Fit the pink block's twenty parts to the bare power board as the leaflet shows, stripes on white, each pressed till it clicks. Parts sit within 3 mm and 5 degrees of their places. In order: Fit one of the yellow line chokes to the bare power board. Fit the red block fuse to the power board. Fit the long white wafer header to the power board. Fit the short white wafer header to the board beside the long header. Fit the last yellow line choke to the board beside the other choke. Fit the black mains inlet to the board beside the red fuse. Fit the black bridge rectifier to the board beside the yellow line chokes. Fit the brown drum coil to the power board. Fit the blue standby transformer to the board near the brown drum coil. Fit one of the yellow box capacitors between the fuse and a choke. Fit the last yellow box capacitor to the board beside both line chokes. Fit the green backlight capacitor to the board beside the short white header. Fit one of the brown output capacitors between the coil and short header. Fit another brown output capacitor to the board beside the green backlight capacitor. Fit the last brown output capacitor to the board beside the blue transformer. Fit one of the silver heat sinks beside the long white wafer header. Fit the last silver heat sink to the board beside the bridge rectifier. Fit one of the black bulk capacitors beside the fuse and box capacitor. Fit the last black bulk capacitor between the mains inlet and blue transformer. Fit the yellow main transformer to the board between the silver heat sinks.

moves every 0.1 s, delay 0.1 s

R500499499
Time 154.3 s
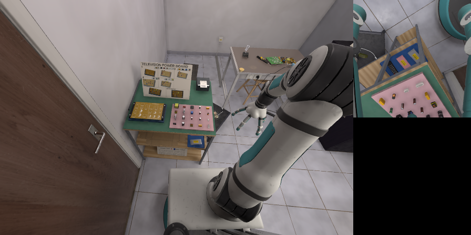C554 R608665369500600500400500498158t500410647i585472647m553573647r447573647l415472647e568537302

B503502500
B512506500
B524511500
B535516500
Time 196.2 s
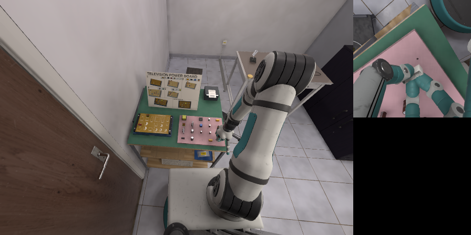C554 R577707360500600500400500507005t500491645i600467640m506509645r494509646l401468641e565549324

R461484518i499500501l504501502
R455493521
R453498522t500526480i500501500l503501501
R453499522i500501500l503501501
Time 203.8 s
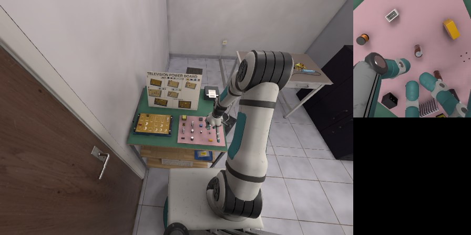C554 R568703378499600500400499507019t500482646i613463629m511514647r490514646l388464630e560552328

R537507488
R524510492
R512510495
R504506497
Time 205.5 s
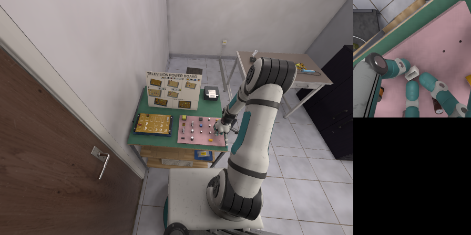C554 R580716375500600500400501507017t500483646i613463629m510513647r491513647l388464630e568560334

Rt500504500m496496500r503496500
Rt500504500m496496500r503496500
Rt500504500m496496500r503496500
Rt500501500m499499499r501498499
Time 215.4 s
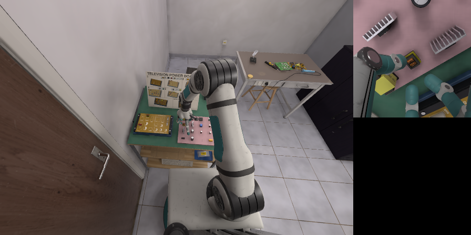C554 R515707395500600500400500508033t500475646i612464630m514520647r485520646l389464630e531562336

hold
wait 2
R500510499501499500500
R500521499
R500520499
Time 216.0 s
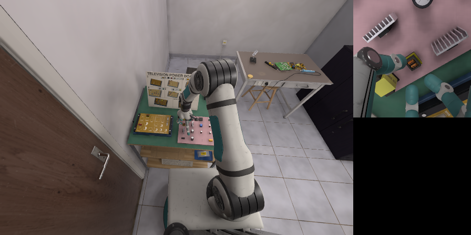C554 R515711395500600500400500507033t500475646i612464630m514520647r485520646l389464630e530565339

R501512499
R501505498
R501501499
hold
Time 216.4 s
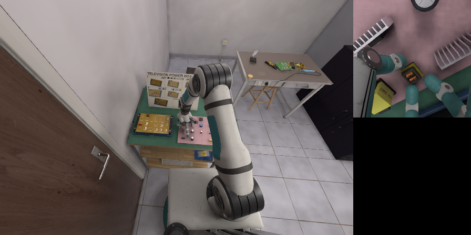C554 R515716394500600500400500507033t500475646i612464630m514520647r485520646l389464630e530568340

Rt500501500i501500499m499499500r501499500l499500499
Rt500504500m497496500r503496500
hold
Rt500504500m497496500r503496500
Rt500504500i502499498m497496500r503496500
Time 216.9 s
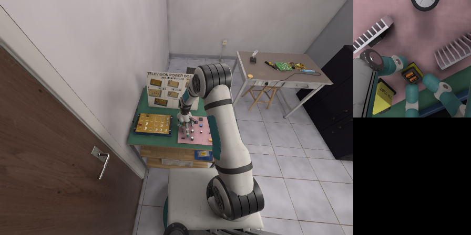C554 R515716395500600500400500507026t500479646i611464631m512517647r488517647l390464632e530568340

Rt500504500m497496500r503496500
Rt500504500m498497500r503496500
Rt500505497m497495497r503496497
Rt500516490i498501501m490487490r509487490l501500500
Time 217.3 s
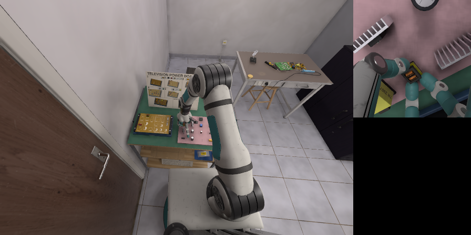C554 R515716395500600501400500507020t500482647i612464630m511515648r490514648l390464632e530568340

Rt500526482i495502504m485479483r515480483l503501503
R501498499t500528480i493502506m484478482r515478482l505502504
R501493499i494502504m488478484l505502504
R501487499i497501503l505502504
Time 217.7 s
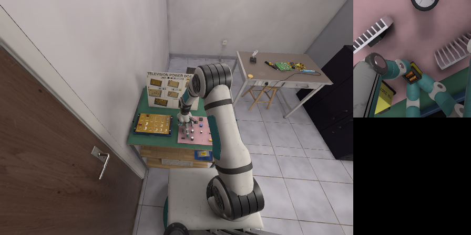C554 R515715394500600500400500507015t500484645i604466637m507514645r492513645l395466636e530567340

R501477499i498501501l506502504
R498470500r512478484
R483471502i498501501m489478484
R465478504i495502503m489477484l504501503
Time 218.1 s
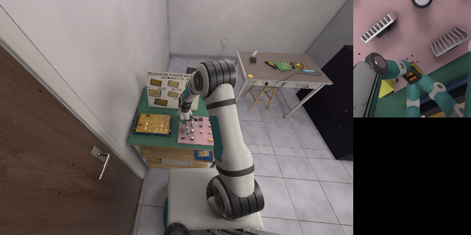C554 R514705395500600501400500507015t500484645i600468639m507513645r492513645l401468640e529561335

R454488506i494502504m490477484r511477484l505501503
R451495507i494501503l504501502
R450498507500500501500t500527480i496501502l499500499
R450499506r511477483l501500500
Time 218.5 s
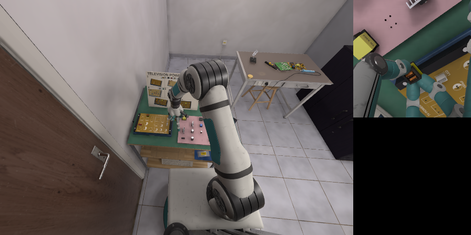C554 R494701398501600500400501507015t500484645i594470643m507513645r492513645l406469643e520564334

R451499506i497501501l502501501
R450499506500500501500
R450499507i497501501m491477484r510476483l503501502
R450499507
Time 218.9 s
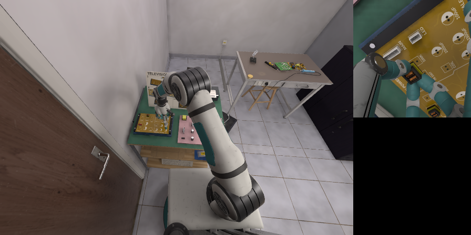C554 R472701401500600500400500507015t500484645i590471645m507513645r492513645l407470644e509572334

R450499506
R450499506
R451500506500500502500m492476484r509476483l499500499
R453502506
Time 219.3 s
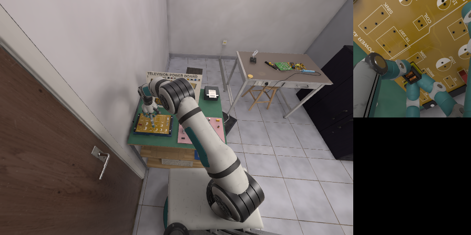C554 R449701404500600500400500507015t500484645i589471645m507513645r492513645l409470645e499585334

R462507505
R473512503l502500500
R487513501
R497511500m493476484l503501501
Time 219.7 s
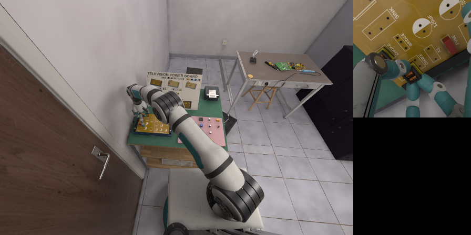C554 R434705405499600499400499507015t500484645i589471645m507513645r492513645l409471644e494599335

R501507500
R502504499
R501501499r508476484
hold
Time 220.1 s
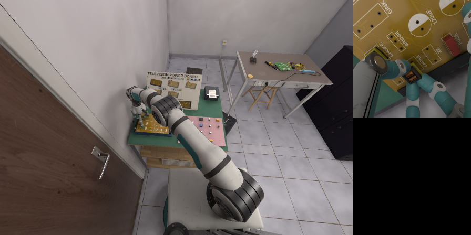C554 R434709406499600500400499507015t500484645i589471645m508513645r492513645l411471645e493600335

hold
hold
R501499499501501500500m494476485r507475484
R500500499502501500500
R500501499
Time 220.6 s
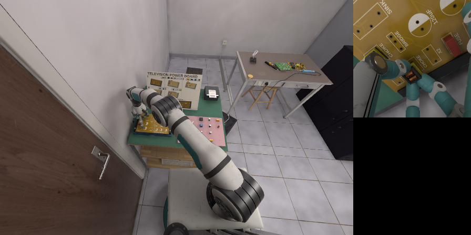C554 R434709406499600501400499508015t500483645i589471645m508513645r492513645l411471645e493600335

R500502499
R501503499
R501502499
R501501499
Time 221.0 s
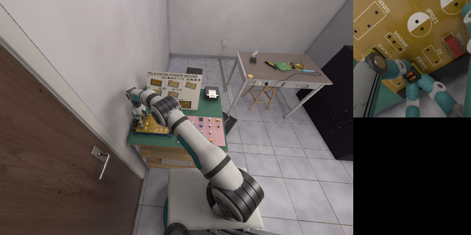C554 R433711406499600501400499508015t500483645i589471645m508513645r492513645l411471645e493601335

Rm495476485r506475484
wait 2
R501501499
R501504499
R502506499m496476486r505476485
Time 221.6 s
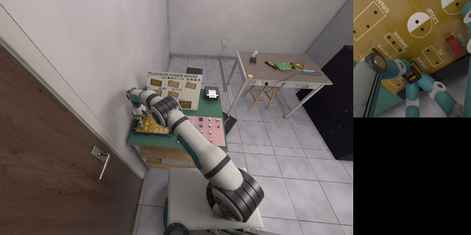C554 R433711406499600502400499508015t500483645i589471645m508513645r492513645l411471645e493602335

R502508499
R502509498
R502508498
Rm486479483r514480483
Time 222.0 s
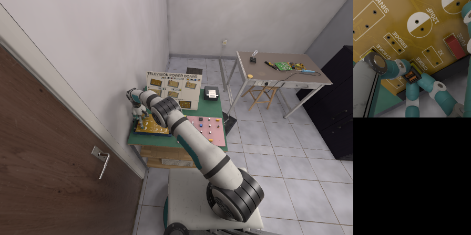C554 R433711407498600502400498508015t500483645i589471645m508512645r492512645l411471645e492603336

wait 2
R502503499
R502499499t500521487m490483488r510483489
R501498499t500507496m496494496r503494496
Rt500499500m501500500r500500499
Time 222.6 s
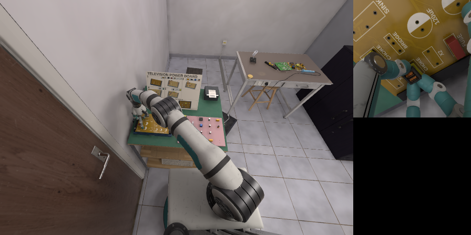C554 R433711406499600501400499508015t500483645i589471645m507513645r493513645l411471645e493602335

Rr500500499
Rm501500500r500500499
Rt500500499m501500500r499500500
Rt500497500i502499499m502503500r498502500l498499499
Rt500497500m503503500r497503500
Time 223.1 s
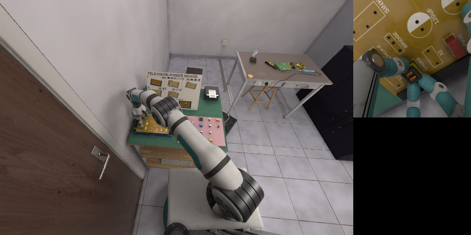C554 R433711406499600501400499508021t500480645i589471645m509515646r491515645l411471645e493602335

Rt500497500
Rt500499500i502500499m502502500l498500499
Rt500501500
R501496498m501502500
R501493499
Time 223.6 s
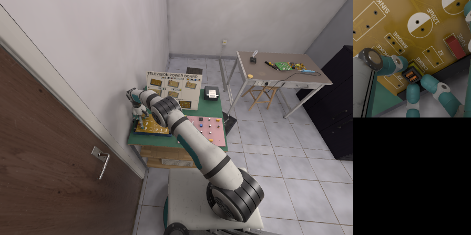C554 R433711406499600501400499508026t500478645i592471644m511517645r489518645l408471644e493601335

R501489499i507497496m501502500l493497496
R504485499t500497501i512496493m503502501r497502501l486495492
R514482499t500494501i513496492m504503501r496504501l485495490
R527483499i511496492m503503501r496504501l487496491
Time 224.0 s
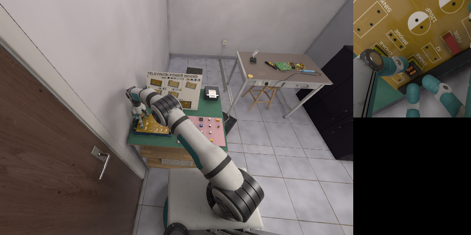C554 R434706406499600502400499508029t500478646i600468639m513519646r488519646l399467638e495595335

R540488499i510497492l492497493
R548493499m501501500l495498495
R552497499i505498496l497499497
R552498499
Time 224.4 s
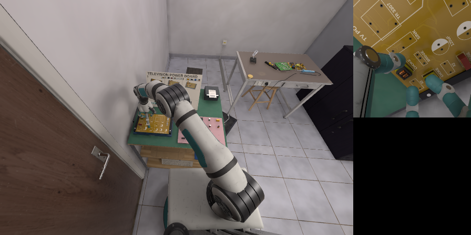C554 R452702406498600502400498508038t500473646i611464631m516522646r485522646l389464631e503581336

R552499499
R552499499499500499500
R552499499
R551499500
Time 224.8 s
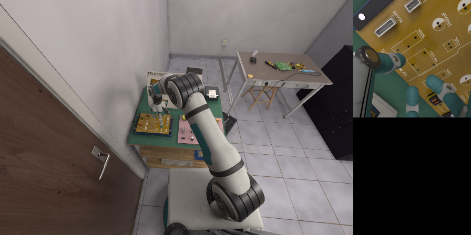C554 R474702406499600501400499508038t500473646i613463629m516522646r485522646l387463629e514573337

R552499499
R552498499
R552498499
R551499499500500499500
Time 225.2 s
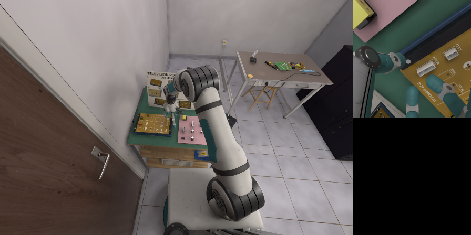C554 R497702407499600501400499508038t500473646i613463629m516522646r485522646l387463629e524567338

R551499500
R552499500
R552499499
R552499499500499499500
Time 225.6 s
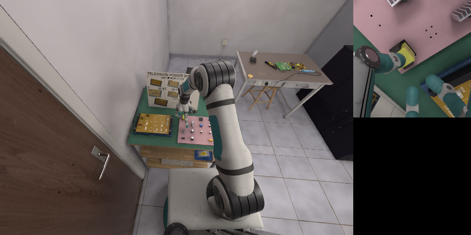C554 R519702407499600501400499508038t500473646i613463629m516522646r485522646l387463629e535564339

R552500499
R550501499
R544504499
R536507499
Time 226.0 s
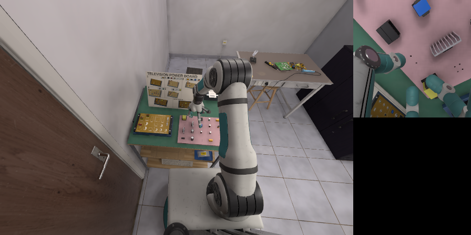C554 R541703407500600501400499507038t500473646i613463629m516522646r485522646l387463629e546564340

R523510499
R512510500500500499500
R504506499
R501501499
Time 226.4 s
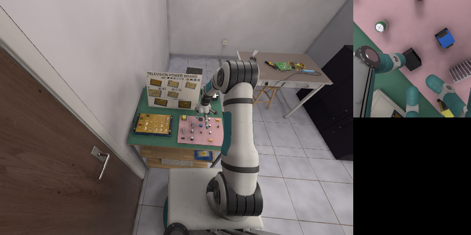C554 R549707407500600500400500507038t500473646i613463629m516522646r485522646l387463629e549566341

hold
hold
R500509499
R500517499499501500500
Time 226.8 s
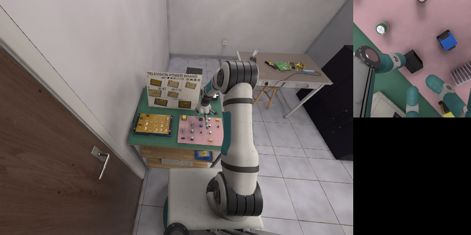C554 R549709407500600501400500507038t500473646i613463629m516522646r485522646l387463629e549567342

R500517499
R501512499
R501506499
hold
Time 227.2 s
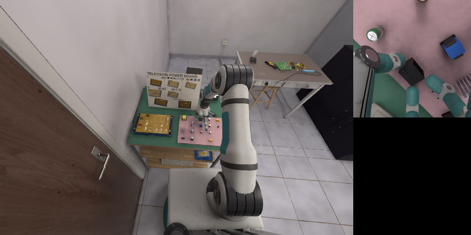C554 R549715407501600499400501508038t500473646i613463629m516522646r485522646l387463629e549571345

hold
Rt500501500m499499500r500499500
Rt500504500m498496500r502496500
hold
Rt500504500m497496500r503496500
Rt500504500m497496500r503496500
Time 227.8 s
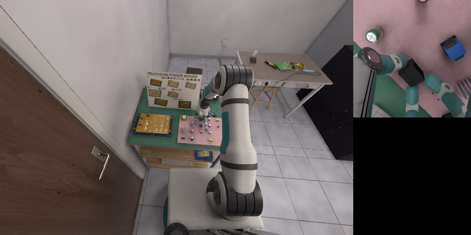C554 R549715407501600500400501508030t500477646i613463629m514519647r486519647l387463629e549571345

Rt500499500m498499500r501500500
Rt500510494i499501501m494492495r506492495l502501502
Rt500522487i496502504m488484489r512484489l505502504
R501498499t500529480i493502506m484478483r516478483l506502505
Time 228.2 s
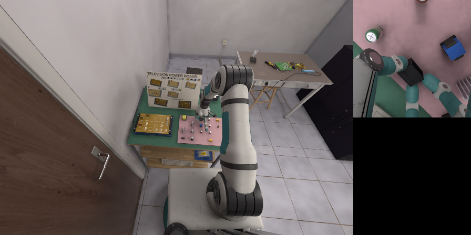C554 R549715407501600500400501508026t500479645i611464631m512517646r488517646l389464631e549571345

R501494499m486479484r514479484l506502505
R501488499i494502505m487478484r511479485l506502505
R501479499t500527482i494502505m488477484r510478486l506502505
R498472499i494502505l506502504
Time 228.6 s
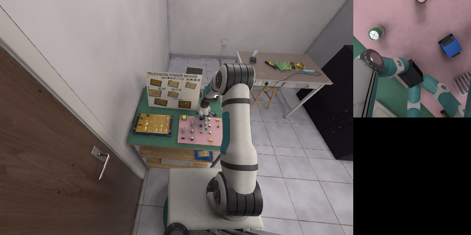C554 R549710407501600500400501508024t500480645i604466637m510517645r491517645l396467637e549568342

R483472495m489477484l506502504
R466476492r510478486l507502504
R454484490r509478486l507502504
R450493489m490476484l507502504
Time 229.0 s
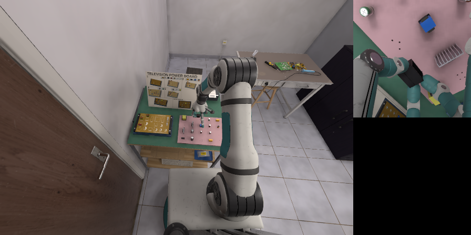C554 R536700404501600500400501508024t500480645i600467640m510517645r490517645l404469641e542561337

R449499488l506502503
R449499489
R449499489
R448499488m490476484r508477486l502500501
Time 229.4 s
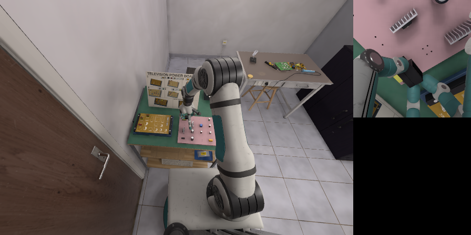C554 R513700399501600500400501508024t500480645i600467640m511517645r490517645l410471644e531560335

R449499488
R449499488
R449499489m491475484
R449499489501499501500
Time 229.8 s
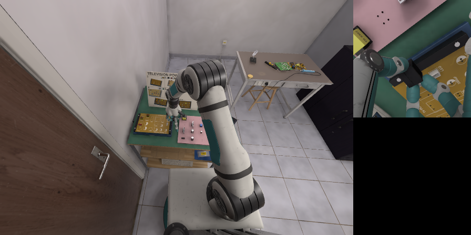C554 R491700395501600500400501508024t500479645i600467640m511517645r490516645l411471645e519562332

R449499488
R449499488500500501500
R449499489
R449499488m492475484r507477486
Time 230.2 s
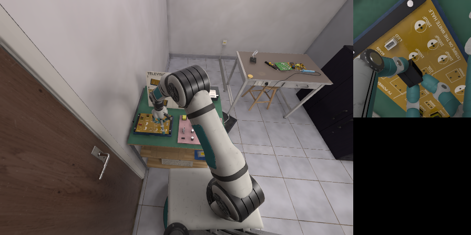C554 R468700390501600500400501507024t500479645i600467640m511517645r490516645l411471645e508566329

R449498488
R449499488
R449500489
R451502489
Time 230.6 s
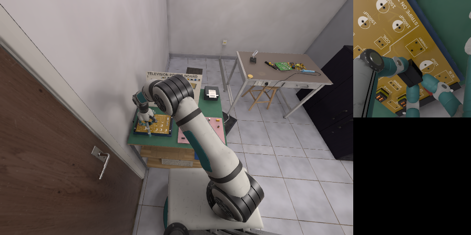C554 R445700385501600500400501507024t500479645i600467640m511516645r490516645l411471645e498572326

R461507491t500526484m493477486r505479489
R473512493t500520488i499500501m497480490r501483492l501501501
R486513496m497481490
R496511498t500521487
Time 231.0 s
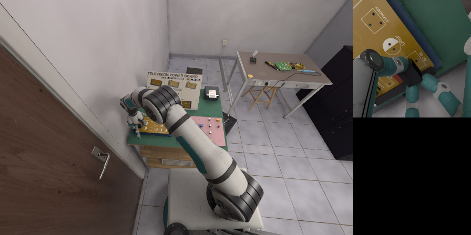C554 R432705382501600500400501507024t500478646i599468641m512516645r489516645l412471646e491581325

R501508499t500522487
R502504499i502500499m497482491r502484493l499500499
R501501500
hold
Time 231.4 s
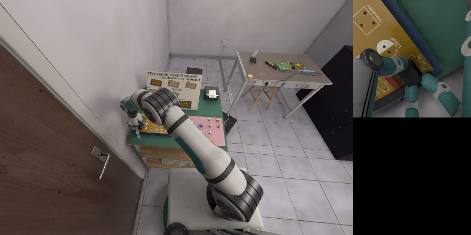C554 R432708382500600500400500507024t500478646i599468641m512516645r488515645l412472645e490582325

hold
hold
R500499498501496499500t500515492m497500500r515478485
R498500497502494499500t500511494m494502500r520479483
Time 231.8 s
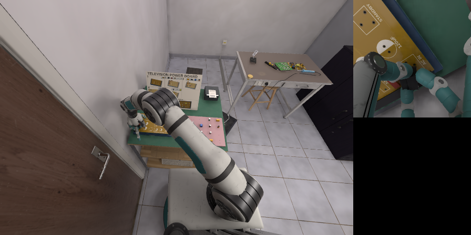C554 R432708382501600501400501505018t500488641i600468640m512503640r479515647l411471645e490583325

R499502497502496499500t500510495m493502500r521479483
R501503499
R501503499m492500498r520479483
R501503499t500513491m491499497r520478482
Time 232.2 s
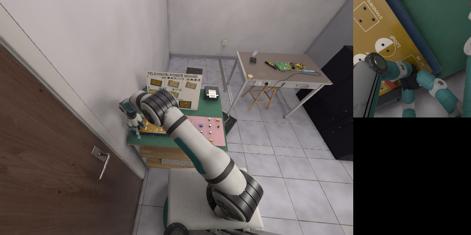C554 R431709382502600502400502502018t500486643i600468640m511506642r482516647l411471645e489583325

R501503499t499516489m489498495r522476480
Rt499519487m487497494r523475478
Rt499520486m486496493r525474476
Rt499520486m486497493
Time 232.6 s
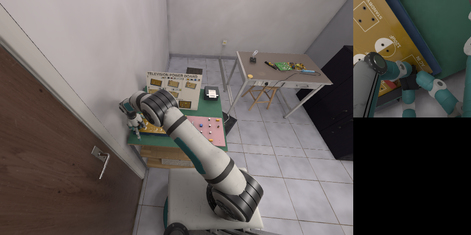C554 R431709382502600503400501502017t500486643i600468640m509507642r482517647l411471645e489583325

Rt499520487m486497494r526473475
R501500499t499519487m486498494r527473474
R502498499
R503497497499498501500t499519487m485498494r528472473
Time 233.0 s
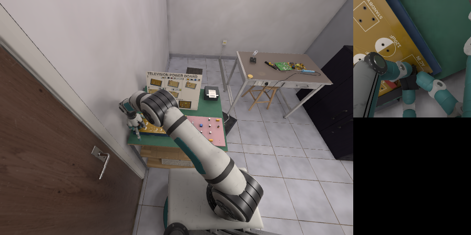C554 R431709382502600503400502502018t500486643i600468640m509508642r482518647l411471645e489583325

R503498496498496502500t499517489m486500495r527473474
R502499497498497502500t499511493i499500500m490504498r524475478l501500501
R502501499t499510494m493505499
R501502499t499510494r521472477
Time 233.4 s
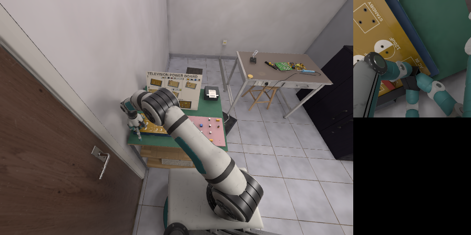C554 R432709381500600500400500498018t500486643i598468641m507509642r486520647l411471645e490582325

R501502499t499510494i496501502
Rt499513492i495502503m491503499r522470474
R501502499t499516490i495502503m489501498r523468471l499500499
Rt499519487i496501502m488500496r524467468
